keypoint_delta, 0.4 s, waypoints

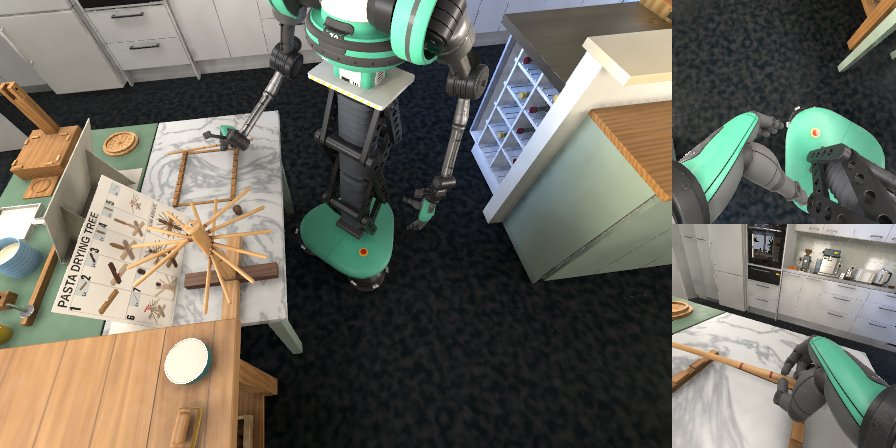R -504 900 964, -53 84 13, -15 -24 96, 0, tips 17 34 107, 19 54 109, 7 44 69, -10 41 61, -22 40 56. L 264 1061 710, -51 72 47, -19 -62 76, 96, tips 15 12 123, 21 -106 124, 4 -106 125, -13 -107 122, -28 -104 102. Base. Camera 1718, -3 85 53, 100 3 0

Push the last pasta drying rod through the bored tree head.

R572391437517500430502505426t500503499i500497498m500500500r500500500l500500500 Lt500500500i500500500m500500500 B500500500
